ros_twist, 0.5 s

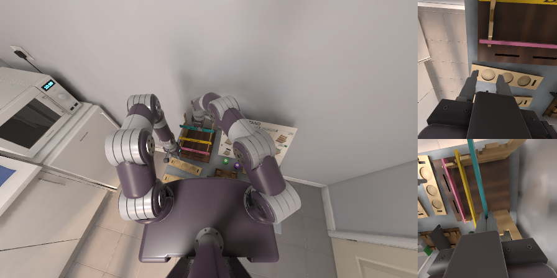R 519 56 175, 0 0 -100, 98 -19 0, 5. L 371 218 78, 0 0 -100, -34 -94 0, 44. Base. Head 0 60. Camera 10 2 923, 50 0 -87, 0 -100 0

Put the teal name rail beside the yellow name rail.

right_twist: {linear: {x: 0.000, y: 0.000, z: -0.003}, angular: {x: 0.00, y: 0.00, z: -0.01}}
right_gripper: {position: 0.000}
left_twist: {linear: {x: -0.055, y: -0.060, z: -0.052}, angular: {x: -0.01, y: 0.00, z: -0.02}}
left_gripper: {position: 0.044}
cmd_vel: {linear: {x: 0.000, y: 0.000}, angular: {z: 0.000}}
head: {pan: 0.00, tilt: 0.00}
